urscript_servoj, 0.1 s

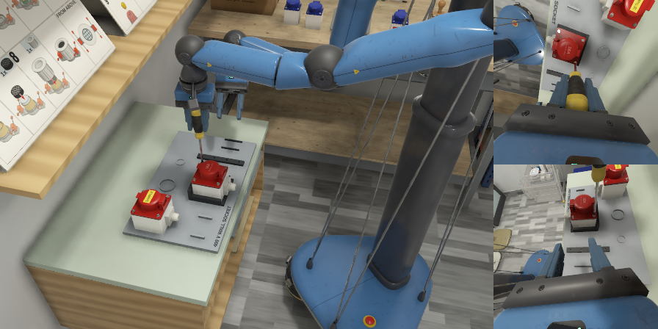R joints 46 -2 107 52 -108 93, 412 -314 163, 43 64 -64, 83 -55 0, 47. L joints -45 58 37 0 -94 -80, 539 -239 228, 0 0 -100, 83 -56 0, 30. Torso joints 845. Base. Camera 868 694 1025, -33 -64 -69, -89 46 -1
servoj([0.7941, -0.0427, 1.8591, 0.9109, -1.8847, 1.6317]) # right
rq_move(126) # right
servoj([-0.7799, 1.0037, 0.6401, 0.0003, -1.6392, -1.3910]) # left
rq_move(174) # left
set_torso([0.845])
set_base([0.000, 0.000, 0.0000])

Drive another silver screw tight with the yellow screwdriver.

servoj([-0.7806, 1.0110, 0.6214, 0.0026, -1.6287, -1.8613]) # left
rq_move(255) # left
set_base([0.000, 0.000, 0.0004])
